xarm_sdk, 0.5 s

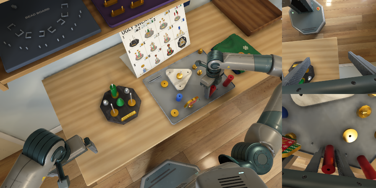R 402 -425 26, -26 -3 -97, 15 -99 -1, 42. L 405 297 312, 0 0 -100, 0 100 0, 128. Base. Camera 204 151 1054, 36 -22 -91, -55 -84 -1
right.set_servo_cartesian([402.1, -425.4, 26.0, -179.6, 15.1, 8.9])
right.set_gripper_position(277)
left.set_servo_cartesian([404.9, 296.7, 312.0, 179.9, -0.1, -179.9])
left.set_gripper_position(850)
base.move(0.0, 0.0, 0.0)

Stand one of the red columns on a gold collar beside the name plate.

right.set_servo_cartesian([401.7, -425.1, 24.0, -180.1, 15.0, 8.7])
right.set_gripper_position(11)
left.set_servo_cartesian([404.8, 296.7, 312.0, 180.0, -0.1, -179.9])
base.move(-0.1, -0.2, 0.0)
